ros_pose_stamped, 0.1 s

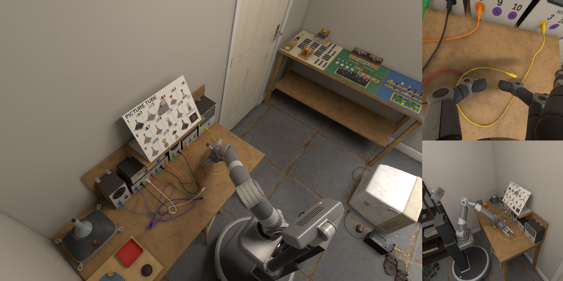R 606 -156 71, 50 -18 -85, 0 -98 20, 21, tips 0 -23 158, 30 125 157, 0 21 160, -30 119 162. Camera 117 593 1460, 33 -49 -81, -77 -63 7
pose: {position: {x: 0.6063, y: -0.1560, z: 0.0713}, orientation: {x: 0.961, y: 0.025, z: 0.258, w: 0.098}}
gripper: {position: 0.0209}
thumb: {thumb_x: 0.0000, thumb_y: -0.0234, thumb_z: 0.1580}
index: {index_x: 0.0303, index_y: 0.1248, index_z: 0.1567}
middle: {middle_x: 0.0000, middle_y: 0.0209, middle_z: 0.1600}
ring: {ring_x: -0.0303, ring_y: 0.1188, ring_z: 0.1621}

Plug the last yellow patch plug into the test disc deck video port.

pose: {position: {x: 0.6079, y: -0.1579, z: 0.0838}, orientation: {x: 0.960, y: -0.016, z: 0.256, w: 0.110}}
gripper: {position: 0.0245}
thumb: {thumb_x: 0.0000, thumb_y: -0.0253, thumb_z: 0.1580}
index: {index_x: 0.0303, index_y: 0.1247, index_z: 0.1560}
middle: {middle_x: 0.0000, middle_y: 0.0228, middle_z: 0.1600}
ring: {ring_x: -0.0303, ring_y: 0.1244, ring_z: 0.1565}
